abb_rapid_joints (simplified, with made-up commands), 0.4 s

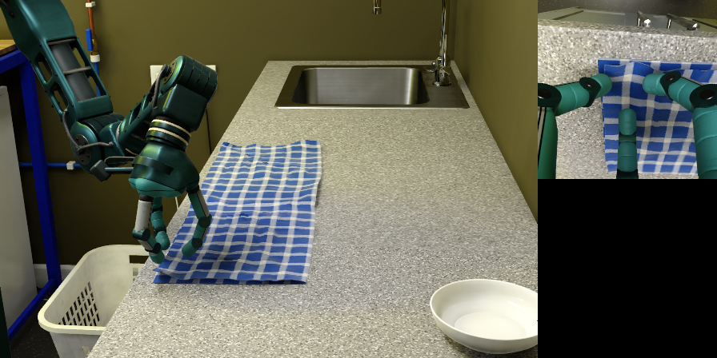R joints 80 31 97 -43 -113 -123, 86 -450 954, 0 1 -100, 94 33 0, 34, tips 0 -26 152, 22 13 152, -22 13 152. Torso joints 691. Camera -425 -1362 1432, 57 75 -34, 79 -62 -3
MoveAbsJ [80.4,31.1,97.1,-43.4,-113.2,-122.8], v10, fine, tool0;
g_MoveTo 34.2;
Set_thumb [0.0,-25.5,152.3];
Set_index [21.9,12.6,152.4];
Set_middle [-22.0,12.7,152.5];
Set_torso [690.7];

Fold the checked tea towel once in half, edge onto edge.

MoveAbsJ [80.4,30.3,93.3,-43.4,-112.1,-116.7], v60, fine, tool0;
g_MoveTo 34.5;
Set_thumb [0.0,-25.7,152.4];
Set_index [22.3,12.7,152.5];
Set_middle [-22.3,13.0,152.2];
